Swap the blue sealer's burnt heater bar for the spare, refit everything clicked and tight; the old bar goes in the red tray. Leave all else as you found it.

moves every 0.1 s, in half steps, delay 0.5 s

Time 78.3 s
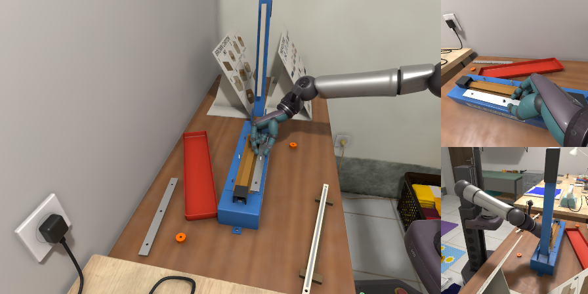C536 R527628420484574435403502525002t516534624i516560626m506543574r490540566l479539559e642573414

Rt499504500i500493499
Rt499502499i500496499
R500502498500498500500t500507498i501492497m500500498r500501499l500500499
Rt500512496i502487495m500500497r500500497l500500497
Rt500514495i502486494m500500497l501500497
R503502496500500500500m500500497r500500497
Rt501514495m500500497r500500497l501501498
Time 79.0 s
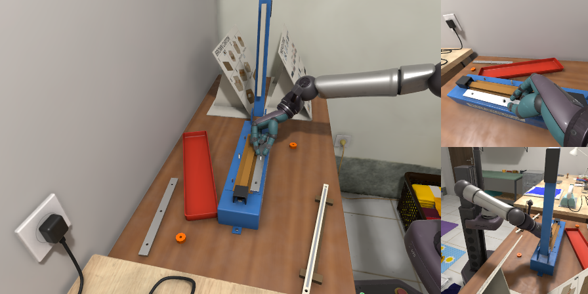C536 R527628420484574435403502525000t516537625i516556626m506543574r490540566l479539559e642573414

Rm500500497l500500498
Rm500500497r500500497l500500498
Rm500500497r500500497l500500498
hold
Rm500500497r499501498l501500502
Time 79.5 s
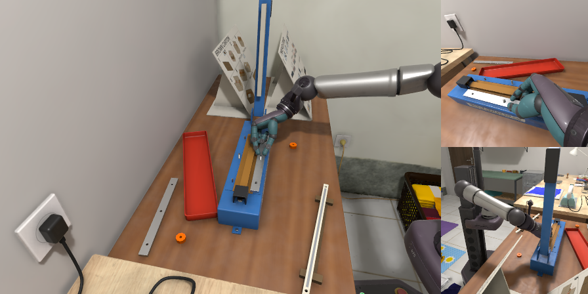C536 R527628419485574435403502525000t516536625i516556626m507543571r491540563l479539557e642573414

Ri502489496m500500498
hold
Rr500500499
Rl501499501
hold
Ri501490497l501499501
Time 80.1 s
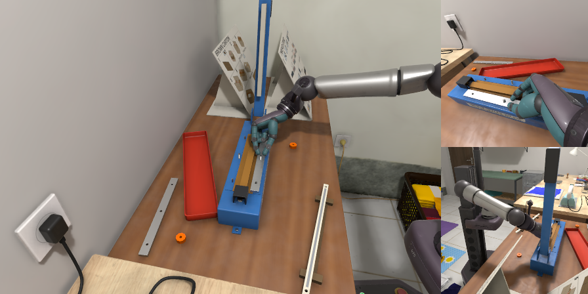C536 R527628419484574435403501525000t516537625i516557626m507544565r490540558l479540554e642573414

hold
hold
R500502498
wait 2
R502500498498500500500
R502498498496500501500
R502496498494500501500
R502492500491500502500
R502484500
R502478500496500501500
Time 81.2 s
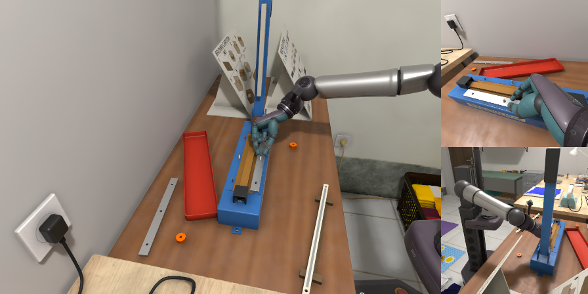C536 R527628419484574435403501525000t516537624i516557626m507544565r490540558l479538556e642573414

R502470498
R501468496
R501474496
hold
hold
